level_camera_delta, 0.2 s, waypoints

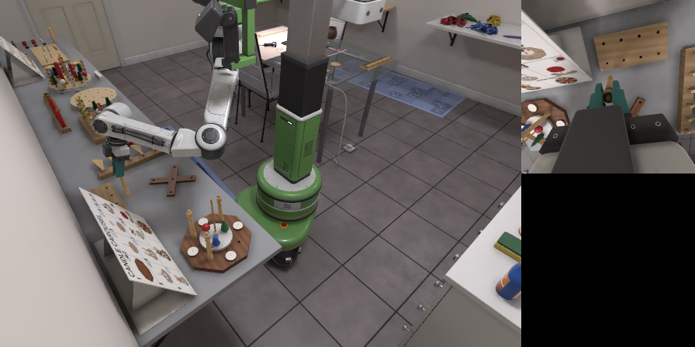R -519 751 867, -20 97 -16, -63 0 78, 18. Base. Camera 1718, 0 66 75, 100 -1 0

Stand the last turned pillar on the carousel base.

R560489482500499499482 B500500500
